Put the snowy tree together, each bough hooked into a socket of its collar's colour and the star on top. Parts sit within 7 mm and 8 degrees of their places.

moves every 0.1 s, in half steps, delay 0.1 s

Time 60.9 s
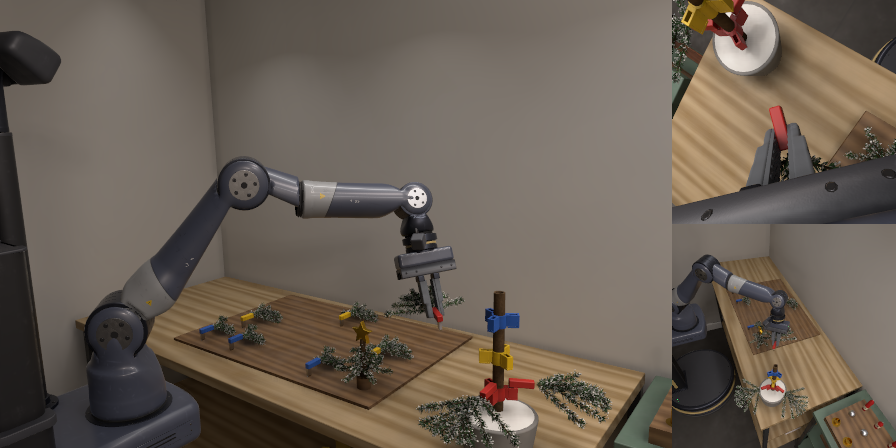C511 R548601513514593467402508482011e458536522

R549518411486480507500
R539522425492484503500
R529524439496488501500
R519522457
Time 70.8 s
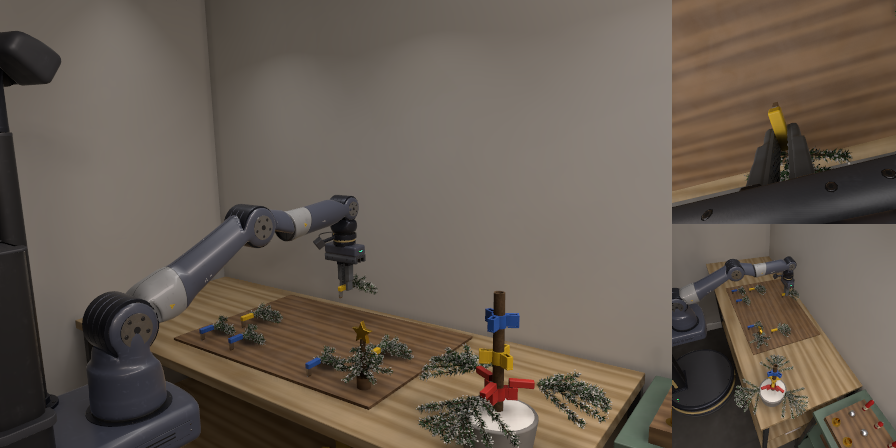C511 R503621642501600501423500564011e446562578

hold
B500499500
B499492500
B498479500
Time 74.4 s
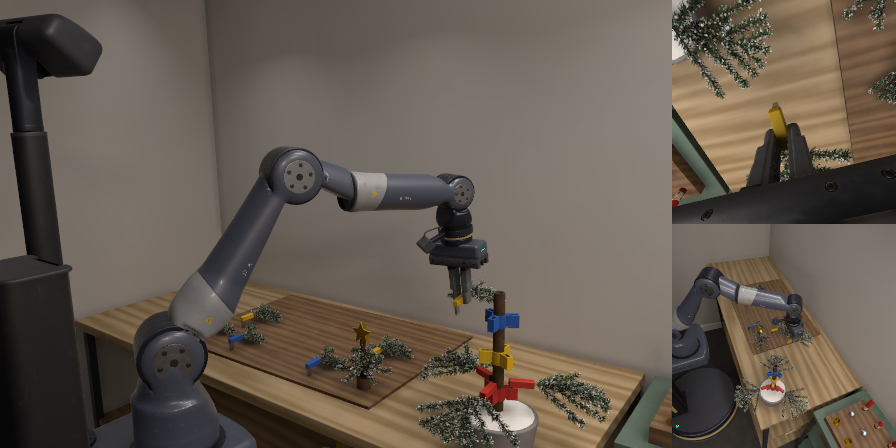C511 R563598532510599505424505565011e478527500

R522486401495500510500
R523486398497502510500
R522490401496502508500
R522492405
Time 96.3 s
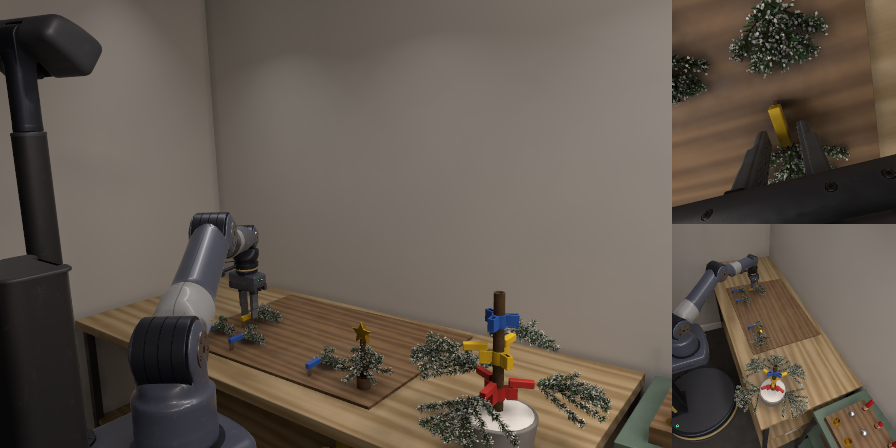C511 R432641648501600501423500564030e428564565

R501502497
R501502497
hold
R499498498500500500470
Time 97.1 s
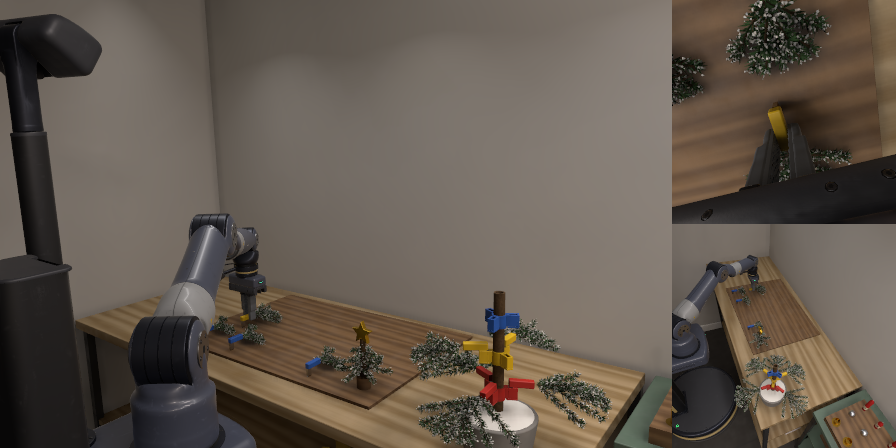C511 R432643648501600501423500564011e428565565

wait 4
R501496497
R501494497
R501484497
R502474495
R514470485
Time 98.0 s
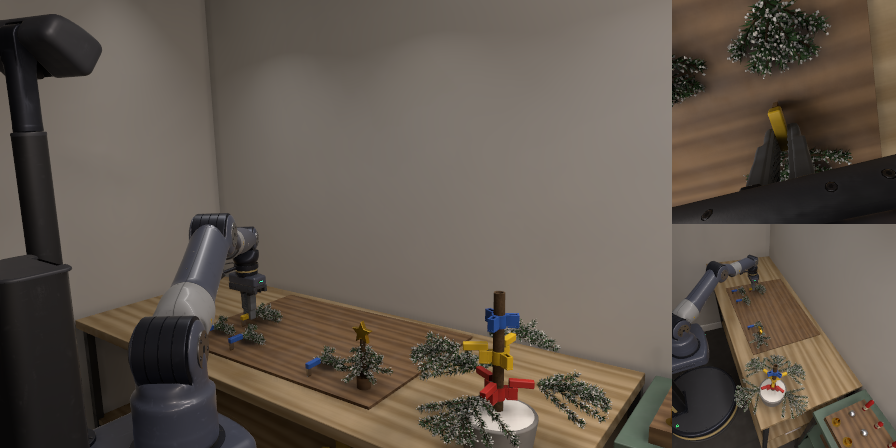C511 R432641648501600501423500564011e428563564

R530472472500502500500
R547470458500506500500
R556466448500510500500
R557466446502514499500
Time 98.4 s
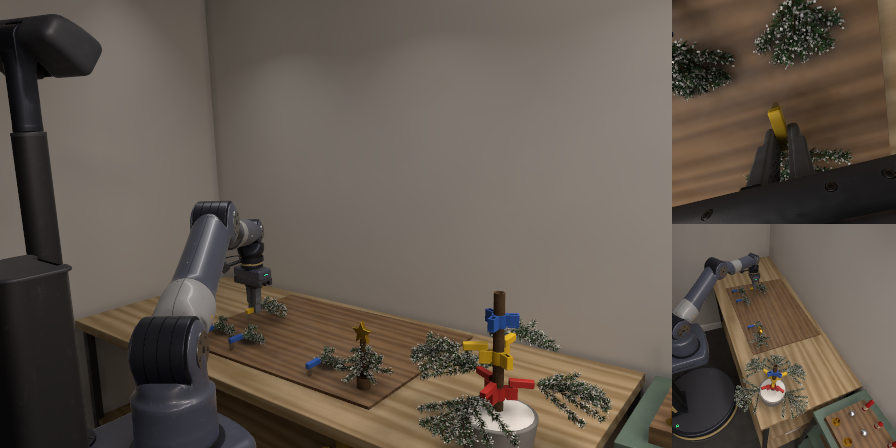C511 R438636643501600501424500566011e431555560

R553468447502516499500
R542474456502512499500
R530480466502510499500
R515488482
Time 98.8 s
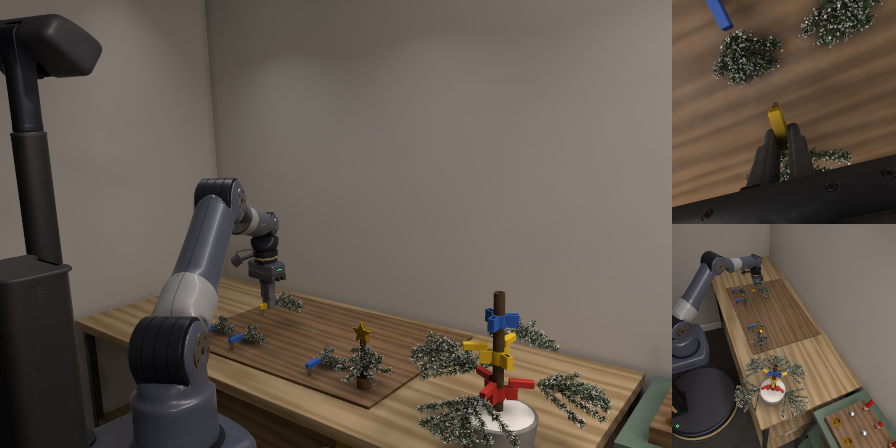C511 R450629631501600503432499573011e437541551

R506494492500502500500
hold
hold
R514492478
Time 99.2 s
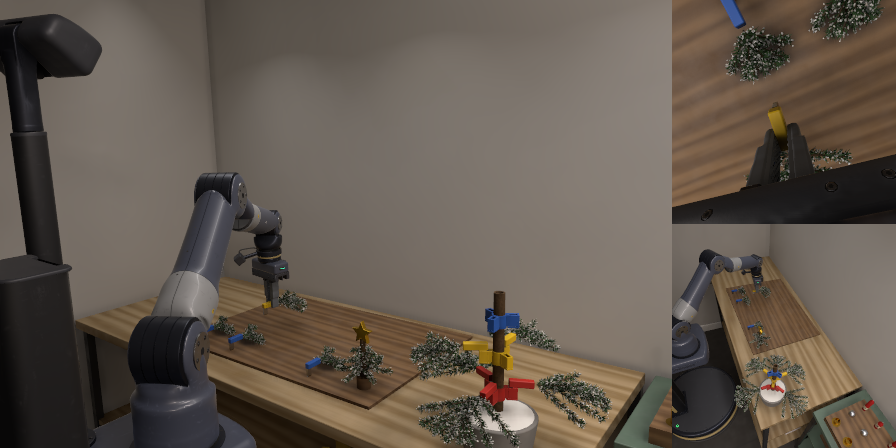C511 R452628630501600503433499575011e437541550

R531484457500502500500
R548470436500508500500
R554464424500514500500
R556460419502520499500
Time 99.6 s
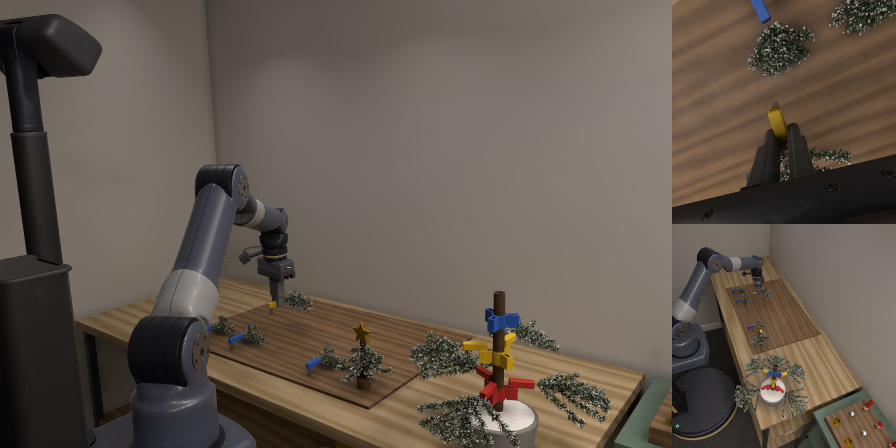C511 R458625622501600503435499576011e439535544

R560458417504526499500
R558456418506528498500
R557454416508528497500
R557454416509526497500
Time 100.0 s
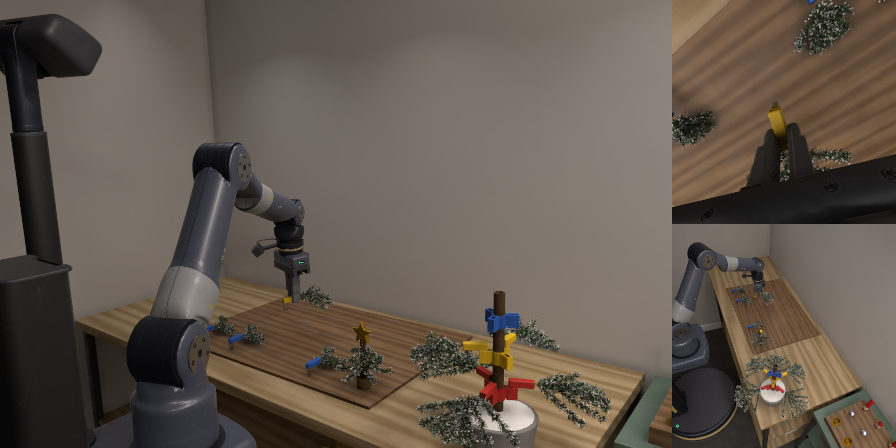C511 R470617605502600505450497586011e442523530

R555456417509526497500
R557458416509524495500
R555458417509522495500
R557456416509522495500
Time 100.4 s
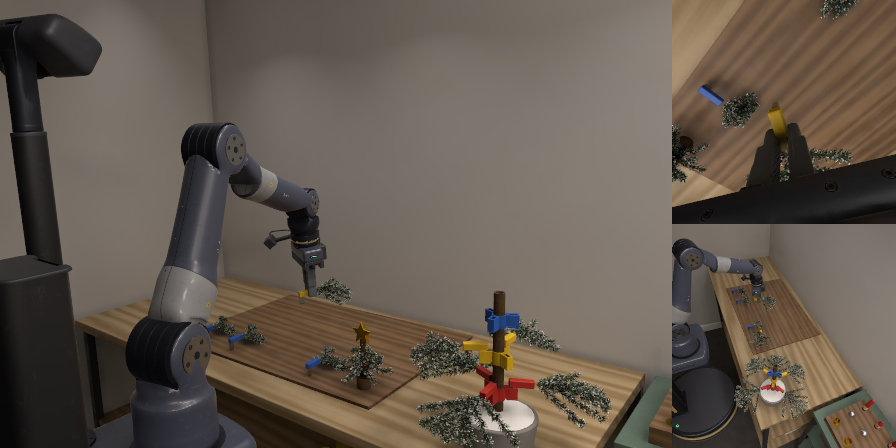C511 R484606585507599513469490595011e441512509

R555456417506522494500
R554460417506522494500
R555460417506522494500
R557460414504520494500
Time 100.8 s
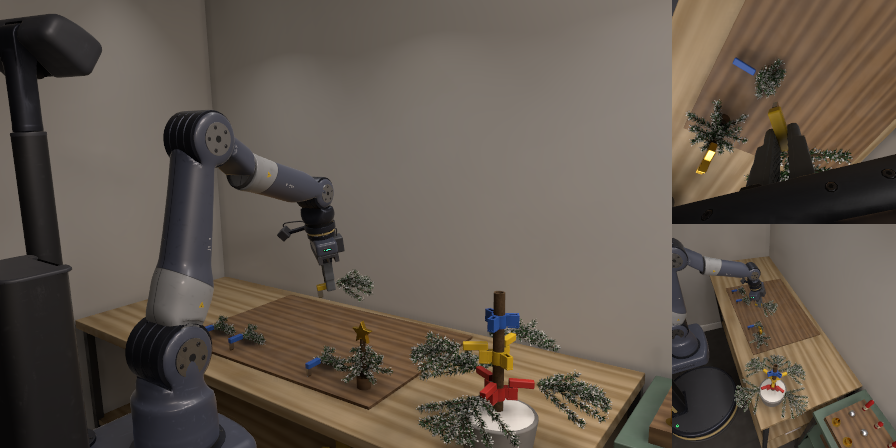C511 R494598569513598517483486597011e439509498

R557460414504520494500
R557460414504520492500
R556462412502522493500
R556462412500522494500
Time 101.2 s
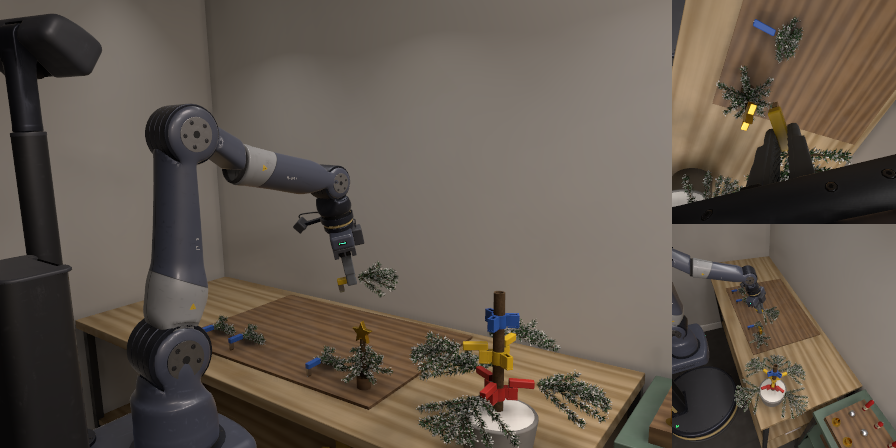C511 R508589548521596518499482598011e433507486

R557462414500520494500
R556464412500520494500
R557466410499522496500
R556468412499522496500
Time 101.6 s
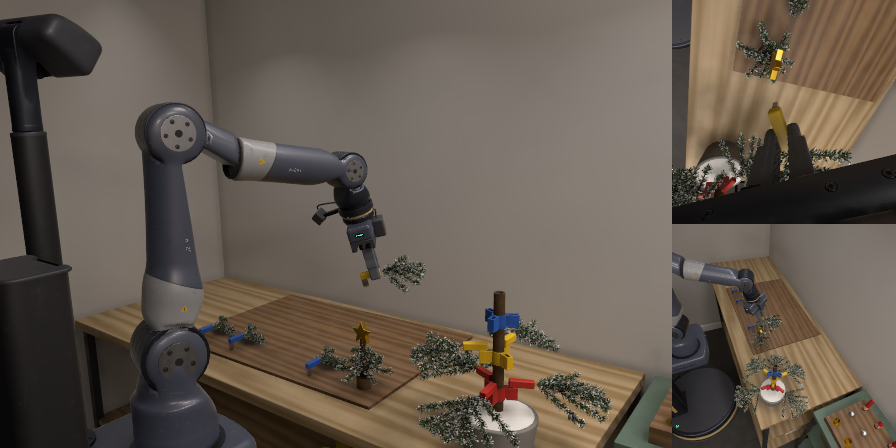C511 R519582532527595515512481597011e431506483

R556468412497522499500
R557470410497524499500
R559472409498524501500
R557474410499524503500
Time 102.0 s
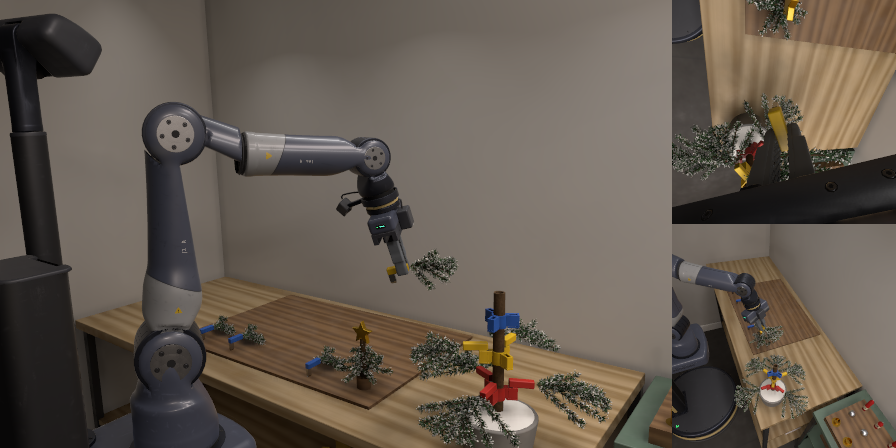C511 R531575512530595510528482594011e434507482

R557476410497524503500
R557480410498526505500
R557484410499528509500
R558488412500530511500
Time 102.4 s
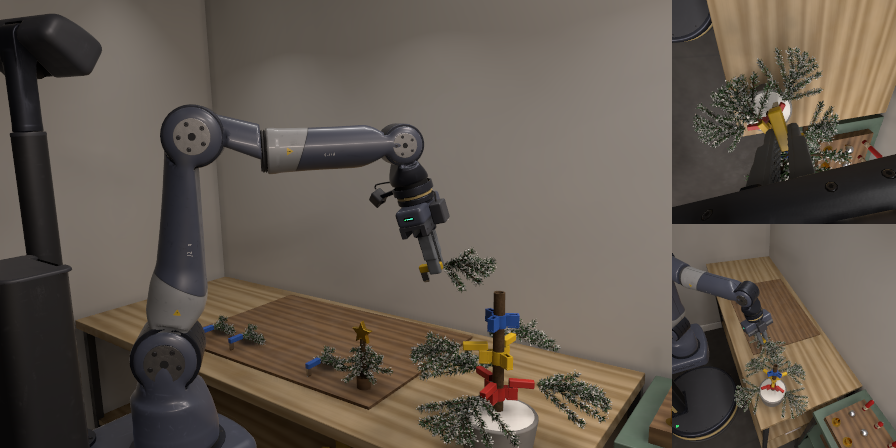C511 R543570492528596503545484588011e443508482

R558494414500530513500
R555500421503532514500
R551508429503532516500
R544516440503532516500
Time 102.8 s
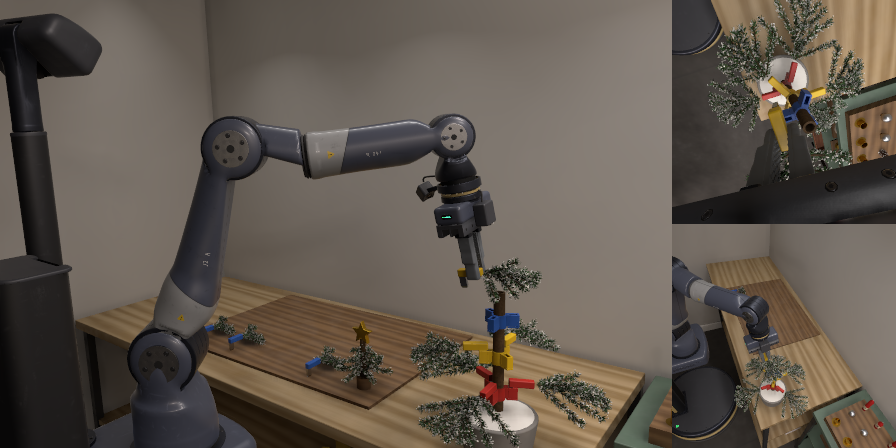C511 R557568472517599499568489572011e466516477

R540522450503534516500
R533530463503534516500
R529538473503534514500
R526552484501534510500
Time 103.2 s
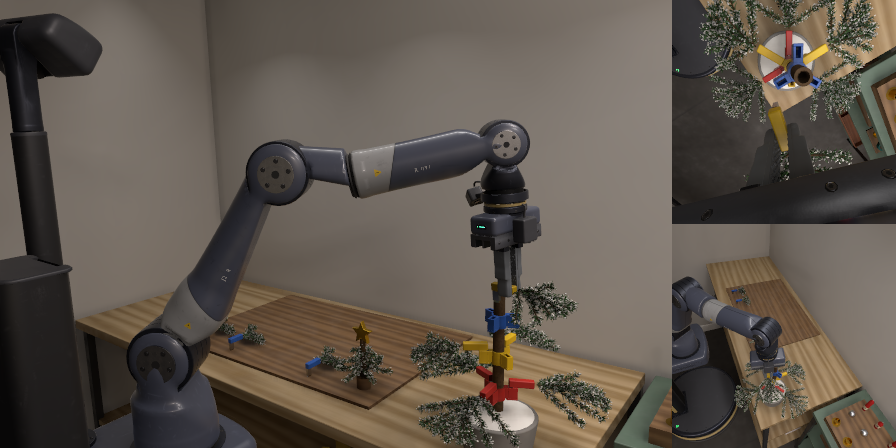C511 R565573463506600499583496555011e478524473

R522564496502532506500
R512568511501522502500
R503562520500512500500
R497546522500506500500
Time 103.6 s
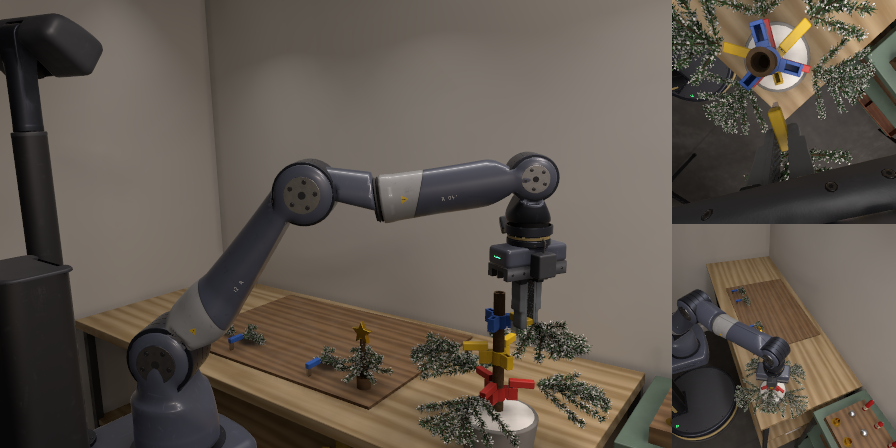C511 R570586461500600500594500535011e486530472

R495530517
R496514508
hold
hold
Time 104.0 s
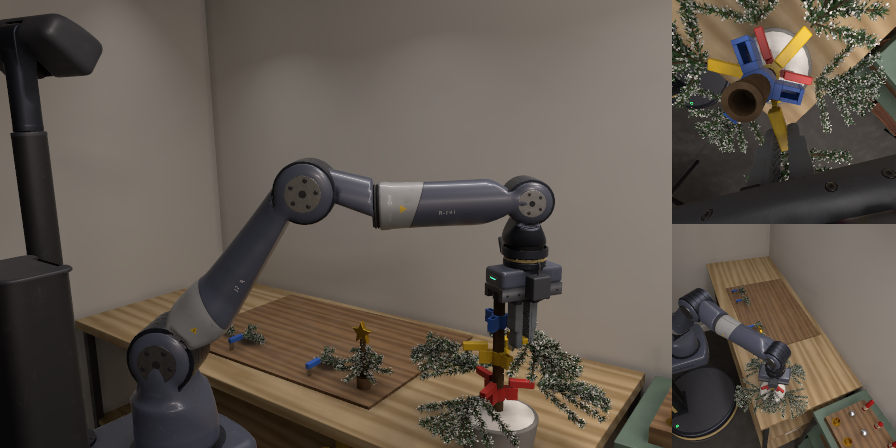C511 R570594465500600500594500533011e486530473

hold
hold
R496498501
R494498502
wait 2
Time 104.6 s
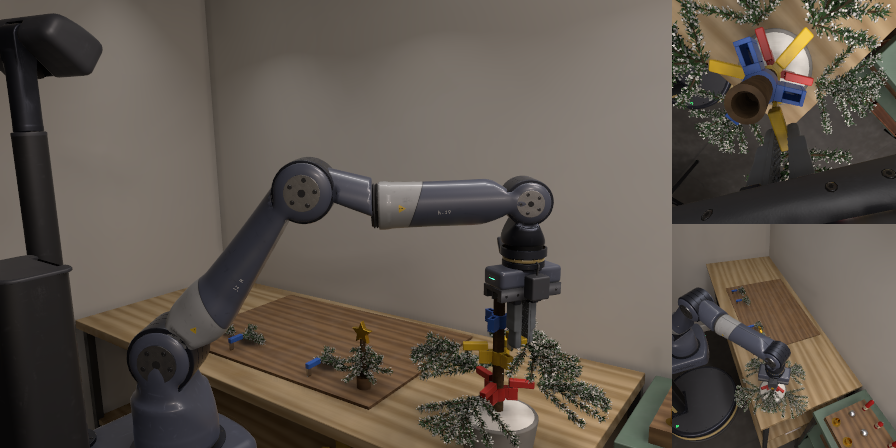C511 R569594465500600500594500533011e485530473

R498500501
hold
R497500503
R495500510497500499500
R495502510
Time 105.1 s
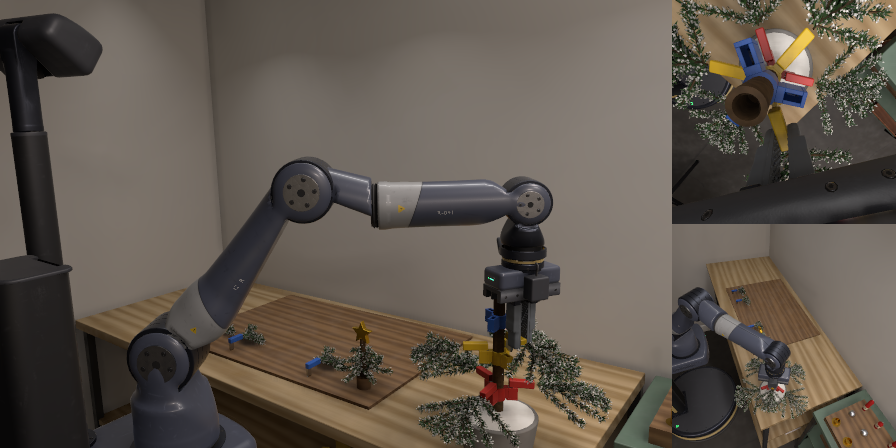C511 R569594465500600500594500533011e485529474

R496506508
R496512501
R498514501
R498516501
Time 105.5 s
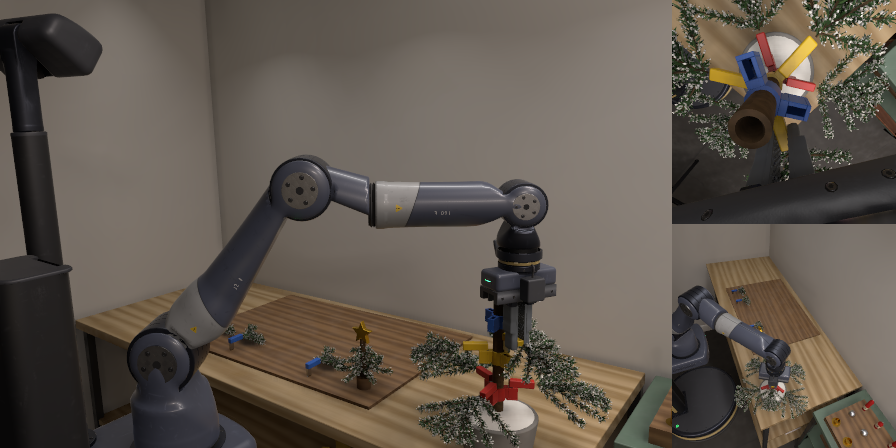C511 R568596467500600499594500533011e485529475

R498522501
R498522501
R498518501
R498512501
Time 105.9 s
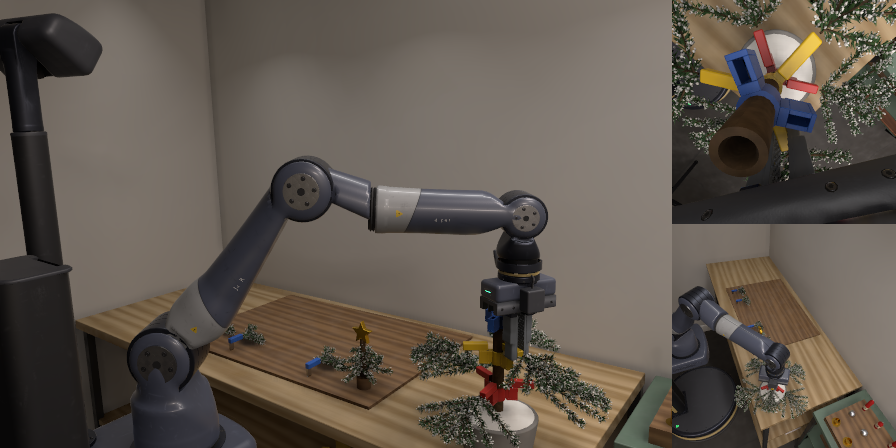C511 R569600467500600499594500533011e485529474

hold
R498502501
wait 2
R498500501500500500519
hold
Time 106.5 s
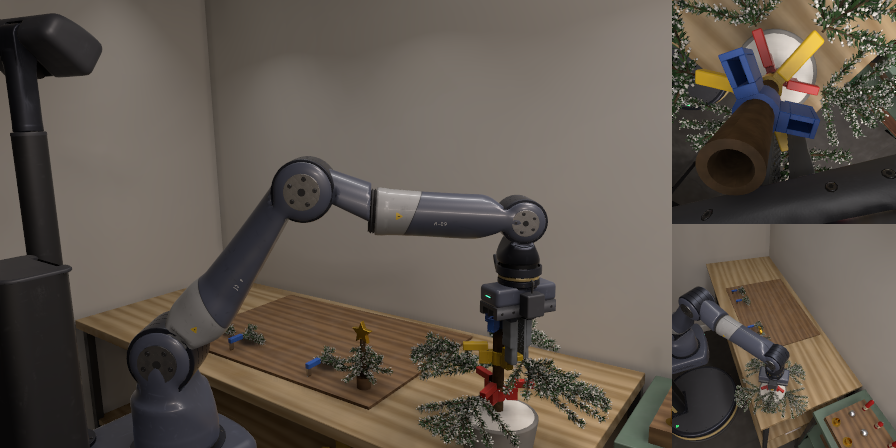C511 R569602467500600499594500533011e485530474

hold
R500496500
R500486500
R497478499
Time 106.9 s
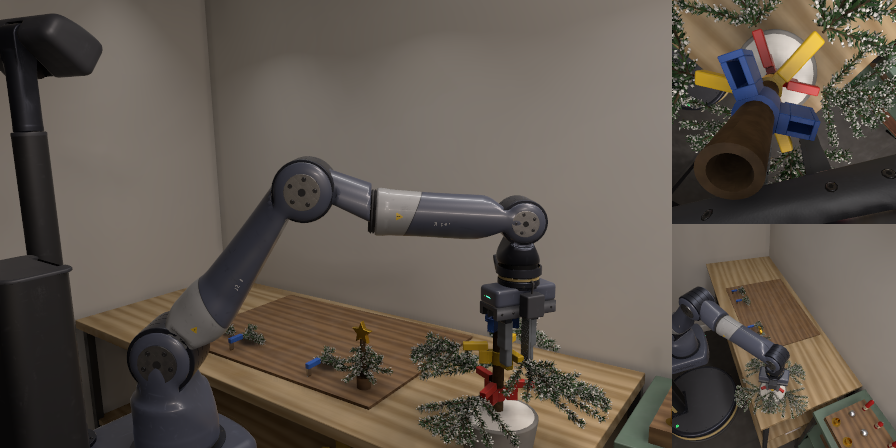C511 R569602467500600499594500533030e485530474

R495474498
R489472493
R466462482
R441452472500496500500
